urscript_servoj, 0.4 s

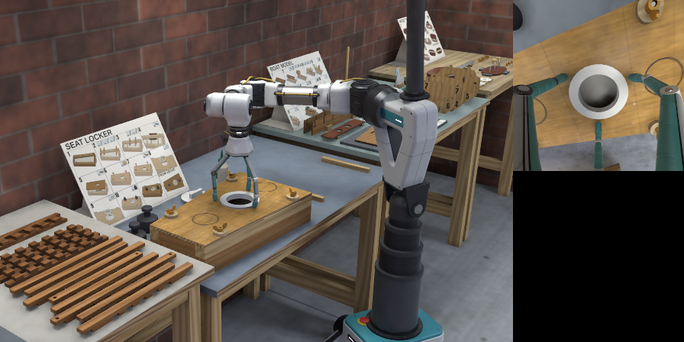R joints 91 45 -78 100 -92 100 69, 523 -156 113, -1 0 -100, -96 27 1, 134, tips 0 -74 199, 63 37 200, -64 37 199. Torso joints 279. Base. Camera 1268 1604 971, -38 -84 -37, -91 41 1
servoj([1.5845, 0.7915, -1.3555, 1.7385, -1.6047, 1.7423, 1.2089])
rq_move(59)
set_thumb([0.000, -0.074, 0.199])
set_index([0.063, 0.037, 0.200])
set_middle([-0.064, 0.037, 0.199])
set_torso([0.279])
set_base([0.000, 0.000, 0.0000])

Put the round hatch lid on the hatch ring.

servoj([1.6435, 0.8808, -1.3138, 1.7030, -1.5627, 1.8134, 1.2315])
rq_move(94)
set_thumb([0.000, -0.059, 0.199])
set_index([0.052, 0.030, 0.200])
set_middle([-0.052, 0.030, 0.199])
set_base([0.000, 0.000, 0.0001])
